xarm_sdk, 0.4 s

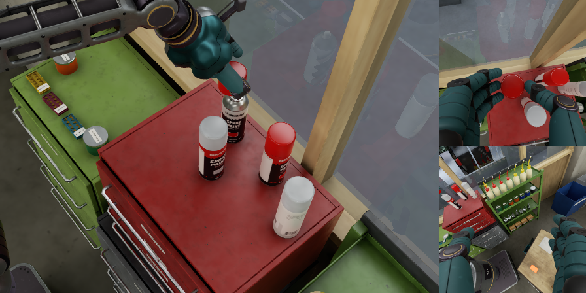R 626 -92 370, 23 76 -60, 87 -44 -23, 202, tips 0 -119 232, 37 116 235, 0 116 235, -37 116 235. L 121 849 258, 9 51 -86, 98 -17 0, 59, tips 0 45 232, 37 -39 234, 0 -43 235, -37 -38 234. Camera 684 290 1225, -38 36 -85, 64 77 4
right.set_servo_cartesian([626.1, -91.9, 369.8, -159.2, -49.8, 46.8])
right.set_gripper_position(850)
right.move_thumb(0.0, -119.0, 232.1)
right.move_index(36.8, 116.4, 234.7)
right.move_middle(0.0, 116.4, 234.7)
right.move_ring(-36.8, 116.4, 234.7)
left.set_servo_cartesian([121.5, 849.4, 257.9, -179.7, -31.0, 79.9])
left.set_gripper_position(250)
left.move_thumb(0.0, 44.7, 232.1)
left.move_index(36.8, -38.9, 234.2)
left.move_middle(0.0, -43.1, 235.0)
left.move_ring(-36.8, -38.1, 234.2)

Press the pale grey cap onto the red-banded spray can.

right.set_servo_cartesian([626.1, -92.3, 369.9, -159.1, -49.8, 46.8])
left.set_servo_cartesian([128.3, 861.5, 232.7, -179.9, -32.0, 79.9])
left.set_gripper_position(190)
left.move_thumb(0.0, 43.9, 231.2)
left.move_index(36.9, -39.4, 234.1)
left.move_middle(0.0, -38.3, 234.0)
left.move_ring(-36.9, -39.5, 234.2)
